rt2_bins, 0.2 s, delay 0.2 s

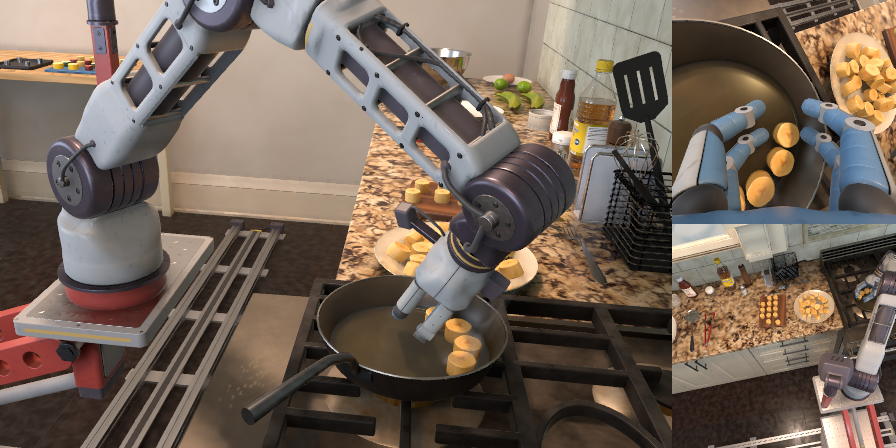R 784 -189 1003, -25 55 -79, 48 78 39, 39, tips 18 -27 147, 18 28 146, -18 27 146, -18 -27 146. Base. Camera 742 -868 1398, -10 91 -40, 99 12 3

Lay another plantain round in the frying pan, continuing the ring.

0 128 139 157 126 128 128 176 128 128 128 128 128 128 128 128 128 128 128 128 128 128 128
